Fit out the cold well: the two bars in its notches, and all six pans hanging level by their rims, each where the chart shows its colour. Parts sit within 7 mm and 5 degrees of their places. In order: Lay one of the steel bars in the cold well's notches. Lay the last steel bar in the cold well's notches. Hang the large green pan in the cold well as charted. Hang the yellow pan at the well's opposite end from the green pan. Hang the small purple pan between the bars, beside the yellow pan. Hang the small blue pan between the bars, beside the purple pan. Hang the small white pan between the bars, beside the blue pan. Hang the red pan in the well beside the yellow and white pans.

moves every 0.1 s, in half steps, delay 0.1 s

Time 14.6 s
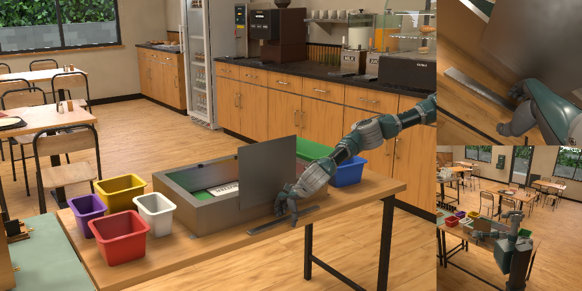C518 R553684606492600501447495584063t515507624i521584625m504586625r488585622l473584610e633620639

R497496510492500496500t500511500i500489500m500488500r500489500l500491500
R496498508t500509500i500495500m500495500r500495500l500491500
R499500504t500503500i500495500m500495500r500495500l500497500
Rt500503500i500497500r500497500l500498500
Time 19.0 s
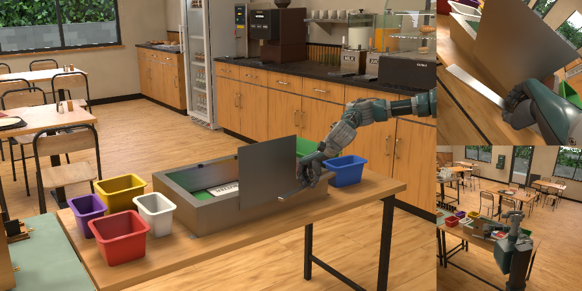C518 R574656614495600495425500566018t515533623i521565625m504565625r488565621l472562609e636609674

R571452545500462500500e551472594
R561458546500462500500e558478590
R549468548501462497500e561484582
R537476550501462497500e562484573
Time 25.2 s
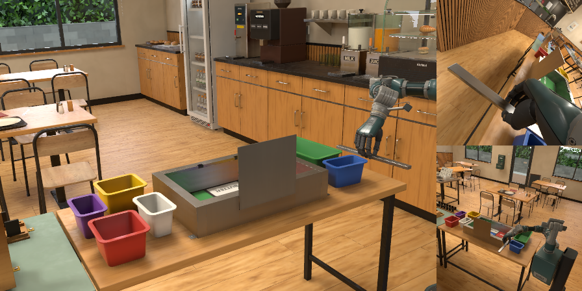C518 R638640643504600495420500440018t515532624i520565625m504564625r487563622l472562609e678599742

B487466520
B485464521
B484462522
B484459523
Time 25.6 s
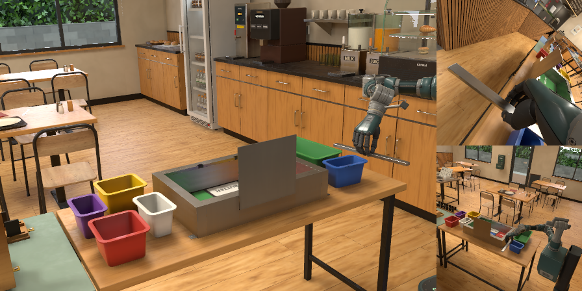C518 R639640651504600495424500435018t515532624i520565625m504564625r487563622l472562609e673599751

B483458524
B483456525
B482454526
B481452527
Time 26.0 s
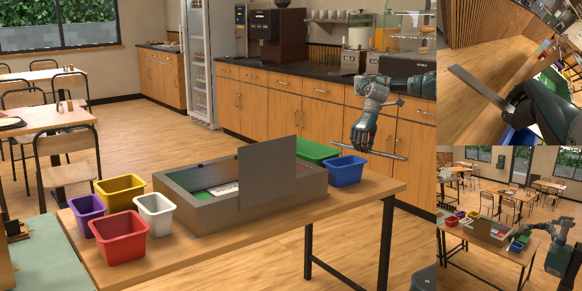C518 R639640660505600495428500430018t515532624i520565625m504564625r487563622l472562609e667599763

B480451528
B480450529
Rt499511497r500499500 B480448529
B479446530
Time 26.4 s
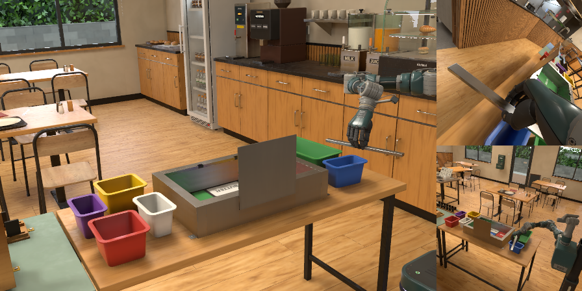C518 R639640671505600495434500425018t515532624i520565625m504564625r487563622l472562609e658599776

B479445531
B479444532
B478444532
B478443532
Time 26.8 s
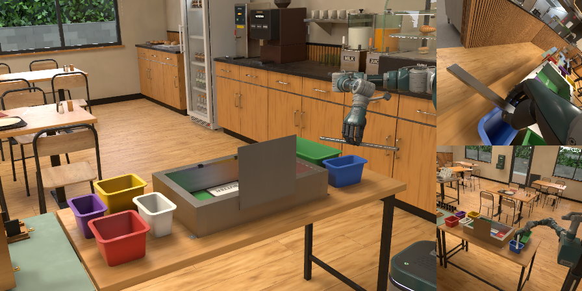C518 R637640683505600496441500419018t515532624i520565625m504564625r487564623l472562609e647599789

B477442533
B477441533
B477441534
B478441533
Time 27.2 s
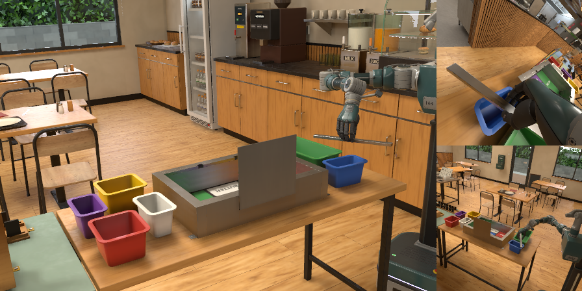C518 R635640696506600496449500414018t515532624i520565625m504564625r487564623l472562609e635599802

B477441534
B477441534
B477441534
B477441533
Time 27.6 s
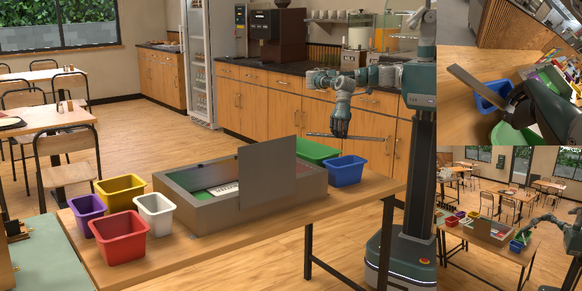C518 R631640708506600497457500410018t515532624i520565625m504564625r487564623l472562609e620599814

B477441533
B477441533
B477441533
B478442533
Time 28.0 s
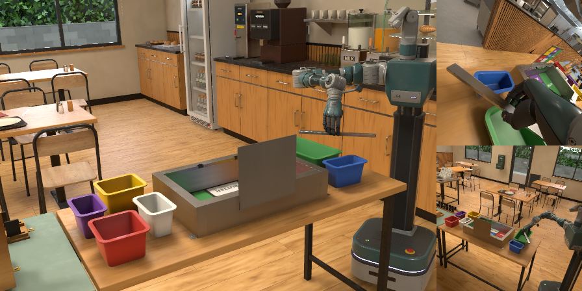C518 R626640720506600498466500406018t515532624i520565625m504564625r487564623l472562609e605599825

B478443533
B479445532
B479446531
B479447530
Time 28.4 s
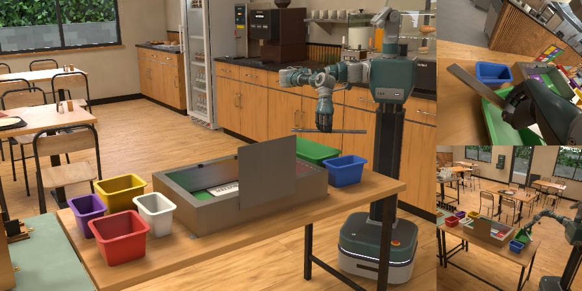C518 R620640731506600498475500403018t515532624i520565625m504564625r487564623l472562609e589599833

B479447530
B480448529
B480450528
B481452527
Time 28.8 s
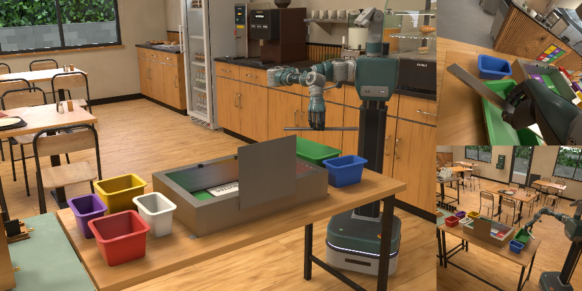C518 R613640741507600499484500401018t515532624i520565625m504564625r487564623l472562609e574599840

B482454526
B483455526
B483457525
B483459524
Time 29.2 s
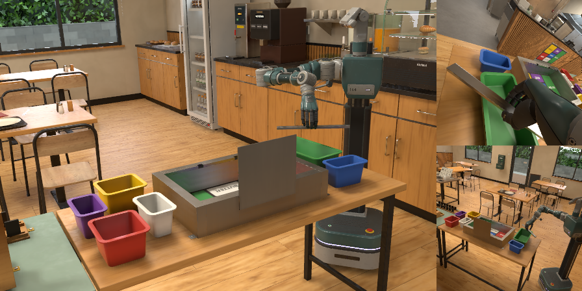C518 R606640749507600499491500400018t515532624i520565625m504564625r487564623l472562609e560599845

B484461522
B485463520
Rt500512496 B486466519
B487468519
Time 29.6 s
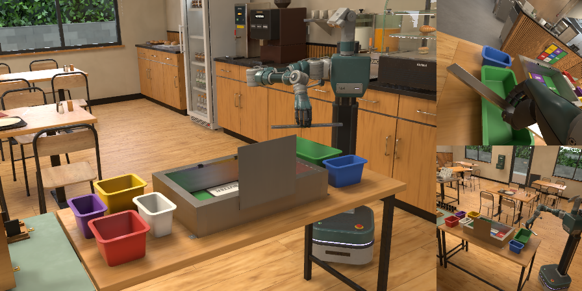C518 R601640756507600500498500400018t515532624i520565625m504564625r487564623l472562609e548599848

B488470518
B489472516
B489474514
B490477513
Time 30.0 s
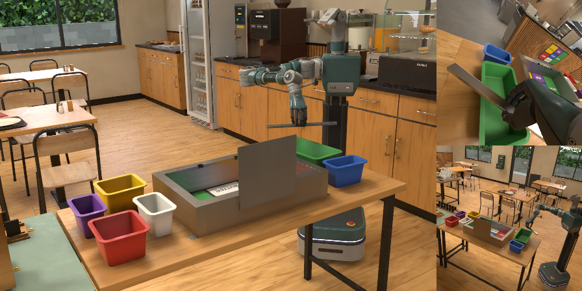C518 R596640760507600500502500400018t515532624i520565625m504565625r487564623l472562609e539599850

B491479512
B493482510
B494484509
B495487508
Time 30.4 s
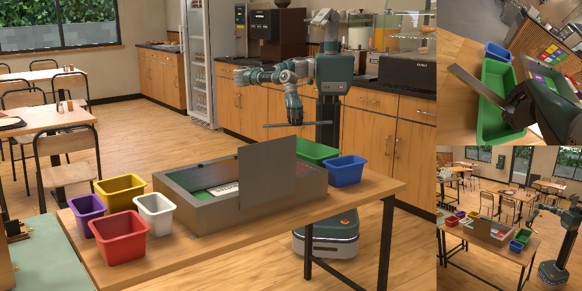C518 R592640764507600500506500400018t515532624i520565625m504565625r487564623l472562609e532599852

B496490506
B497493504
B498495502
hold
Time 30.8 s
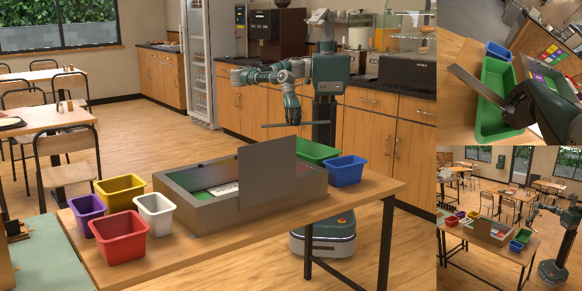C518 R590640766507600500508500400018t515532624i520565625m504565625r487564623l472562609e528599852

B500498501
B501496503
B501492506
B502488508
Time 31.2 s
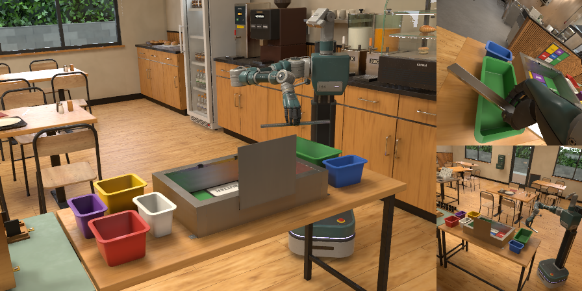C518 R590640766507600500509500400018t515532624i520565625m504565625r487564623l472562609e527599852

B503484509
B504480511
B504477514
B505474516
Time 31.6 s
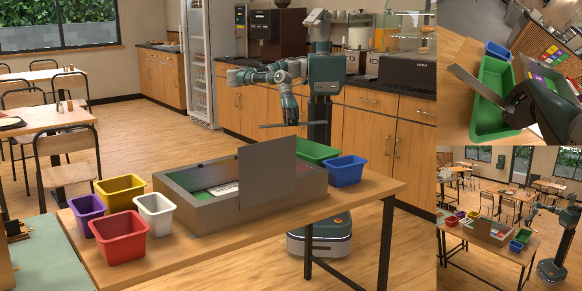C518 R587640764507600500511500401018t515532624i520565625m504565625r487564623l472562609e522599849

B505470518
B506467520
B507464522
B508462523
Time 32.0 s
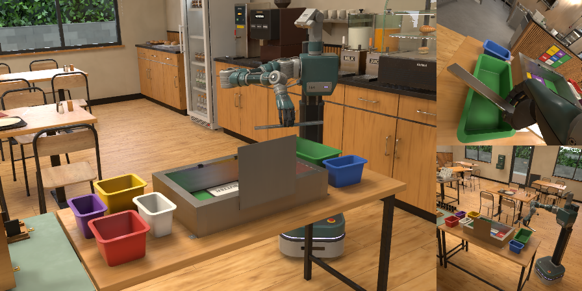C518 R581640761507600501516500401018t515532624i520565625m504565625r487564623l472562609e512599842

B508459525
B509456527
B509453529
B510451529
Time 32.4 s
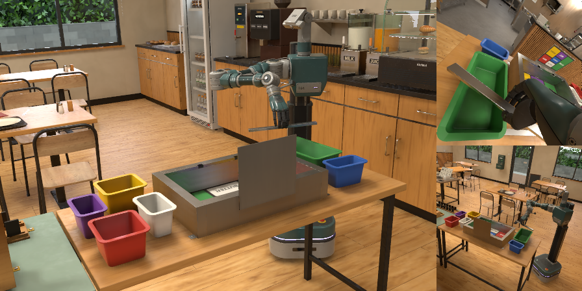C518 R574640756507600501522500402018t515532624i520565625m504565625r487564623l472562609e499599832

B510449530
B511448531
B511447533
B511445534
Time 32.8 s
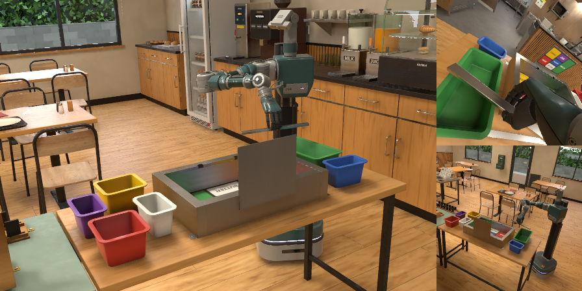C518 R563640749506600502531500405018t515532624i520565625m504565625r487564623l472562609e483599818

B511444535
B512443535
B512443535
B512442535
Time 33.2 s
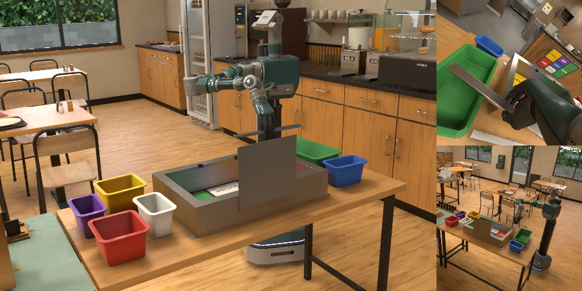C518 R554640740506600502541500409018t515532624i520565625m504565625r487564623l472562609e467599801

B512442535
B512442535
B512443535
B512443535
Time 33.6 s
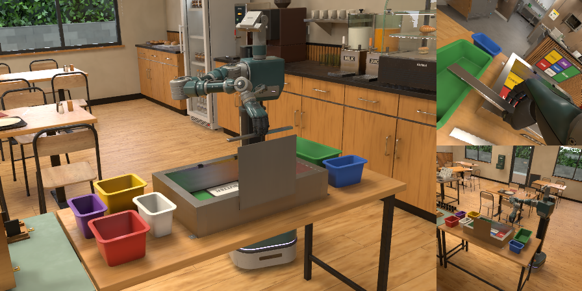C518 R546640731506600503549500413018t515532624i520565625m504565625r487564623l472562609e453599782

B511444534
B511445533
B511447532
B511449531
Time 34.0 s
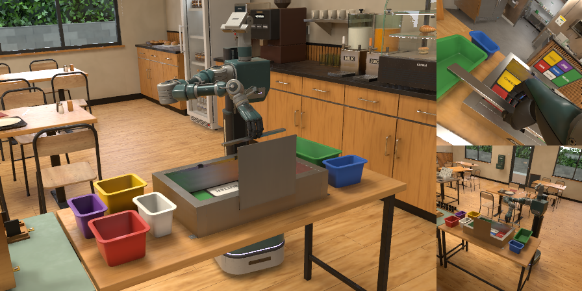C518 R538640719506600504558500419018t515532624i520565625m504565625r487564623l472562609e440599762

B510451530
B509452529
B509454528
B508457526
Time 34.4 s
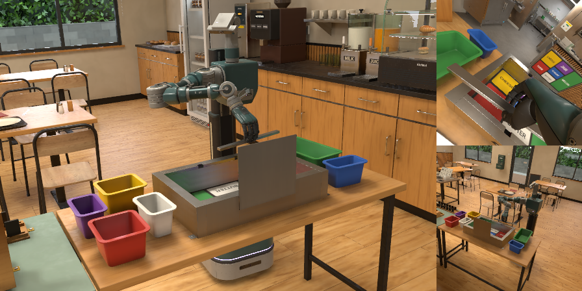C518 R532640709505600504565500424018t515532624i520565625m504565625r487564623l472562609e431599743

B508460524
B507463523
B507465521
B506468519
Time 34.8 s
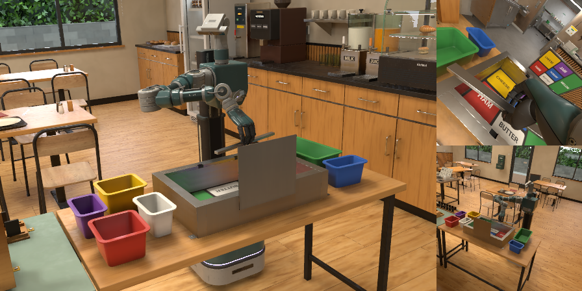C518 R528640700505600505570500429018t515532624i520565625m504565625r487564623l472562609e425599727

B505472517
B505475515
B504479513
B503482511
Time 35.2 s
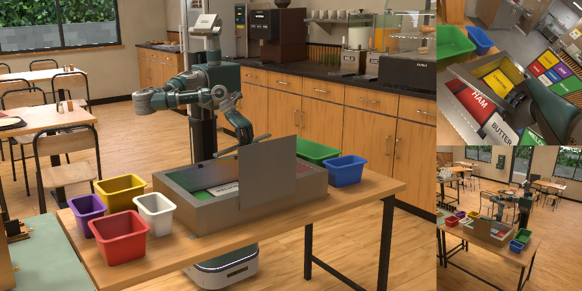C518 R525640694505600505574500432018t515532624i520565625m504565625r487564623l472562609e421599716

B502486509
B502489507
B501493504
hold
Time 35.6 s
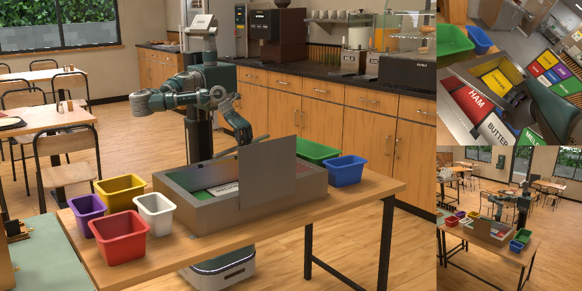C518 R524640691505600505576500434018t515532624i520565625m504565625r487564623l472562609e419599709

hold
hold
hold
hold
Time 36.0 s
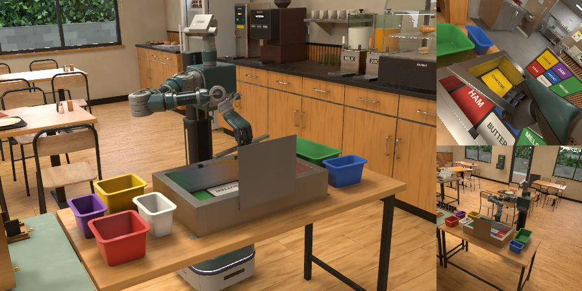C518 R524640691505600505576500435018t515532624i520565625m504565625r487564623l472562609e419599709

E501500
E514501
E541502
E576504
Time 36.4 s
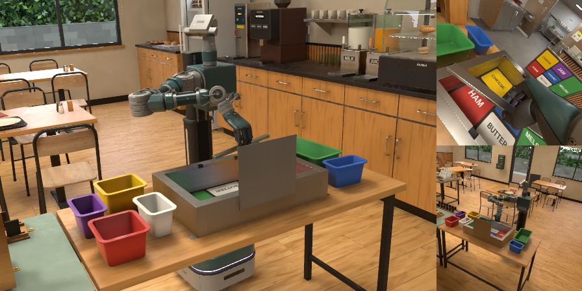C518 R524640690505600505576500435018t515532624i520565625m504565625r487564623l472562609e419599709

E609505
E632507
E642507
E638507
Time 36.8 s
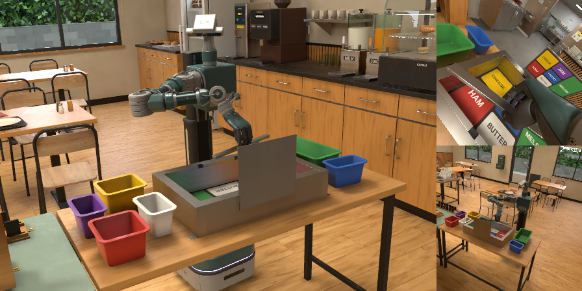C518 R524640690505600505576500435018t515532624i520565625m504565625r487564623l472562609e419599709

E620506
E590505
hold
hold
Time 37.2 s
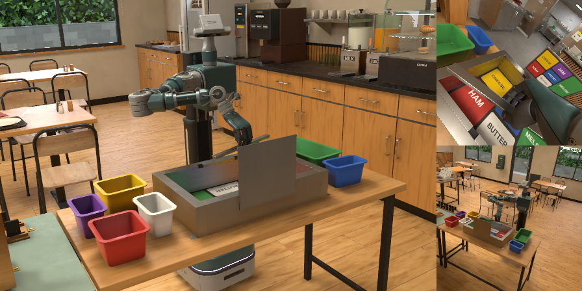C518 R524640690505600505576500435018t515532624i520565625m504565625r487564623l472562609e419599709

hold
hold
hold
hold
hold
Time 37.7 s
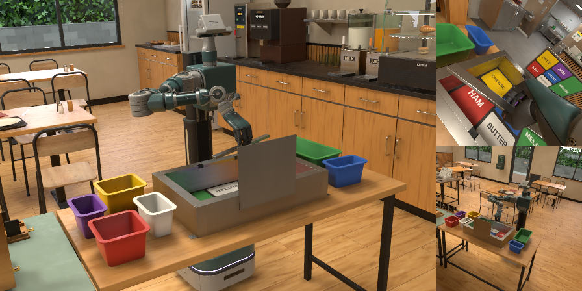C518 R524640690505600505576500435018t515532624i520565625m504565625r487564623l472562609e419599709

R479498512500490500500
R457498521500480500500
R433496530497470501500
R420496533497466501500
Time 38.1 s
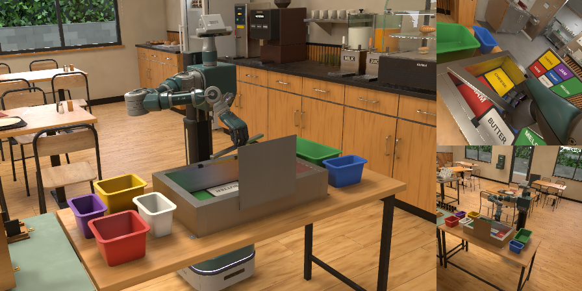C518 R518640693504600505581500442018t515532624i520565625m504565625r487564623l472562609e414599712

R414498532499462502500
R417498529500460500500
R434498509500458500500
R450498483499458502500
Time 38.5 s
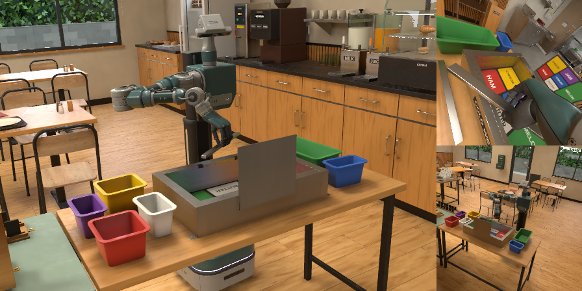C518 R502640698503600504593499462018t515532624i520565625m504565625r487564623l472562609e398596724

R475500450499458502500
R493500426499458502500
R504498411497458501500
R509498407497458501500
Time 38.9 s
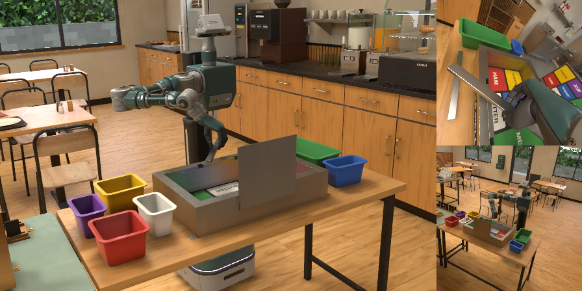C518 R495640686500600503600500494018t515532624i520565625m504565625r487564623l472562609e397596724

R510498405497458501500e574506442
R510498405497458501500e582506444
R509500407496458500500
R508508413497458501500
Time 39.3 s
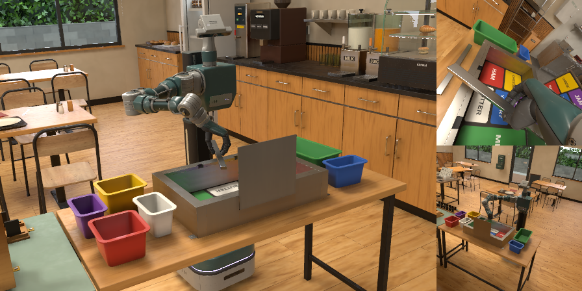C518 R497640666499600502597500523018t515532624i520565625m504565625r487564623l472562609e412598713

R507520430497460501500t501512496m500497499r501498500
R504534449497464501500
R499538473496472500500
R498536490497478501500
